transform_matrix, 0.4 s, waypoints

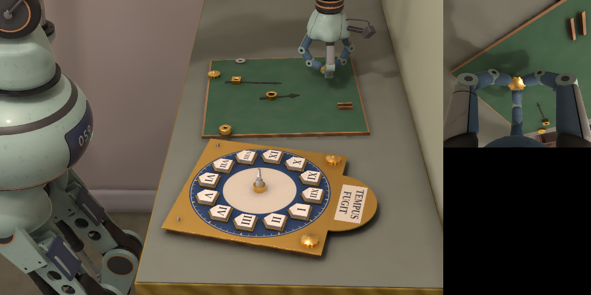R 575 206 33, -1 0 -100, -79 -61 1, 22, tips 0 -20 132, 16 9 131, -16 9 132. Base. Camera 597 -1147 781, -16 80 -57, 99 16 -5
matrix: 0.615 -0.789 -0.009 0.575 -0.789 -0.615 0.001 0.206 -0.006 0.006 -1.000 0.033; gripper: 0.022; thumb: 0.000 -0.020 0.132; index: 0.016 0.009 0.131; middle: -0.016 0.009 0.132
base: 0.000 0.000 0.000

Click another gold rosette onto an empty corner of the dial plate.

matrix: 0.406 -0.914 -0.013 0.509 -0.914 -0.406 0.001 0.062 -0.006 0.011 -1.000 0.046; gripper: 0.007; thumb: 0.000 -0.012 0.127; index: 0.006 0.003 0.124; middle: -0.005 0.002 0.125
